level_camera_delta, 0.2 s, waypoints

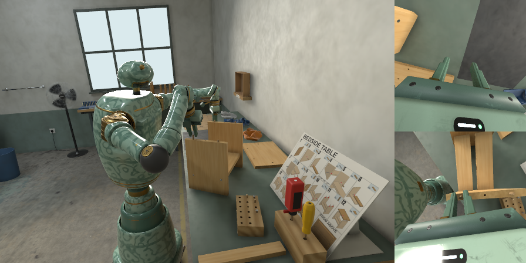R -40 332 946, 12 91 40, 96 0 -29, 16. L 90 431 1417, -1 100 0, -12 0 99, 50. Base. Camera 1443, -2 32 95, 100 7 0

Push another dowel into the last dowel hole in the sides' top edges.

R500482501500500500501 L500501500500501499500 B500500500
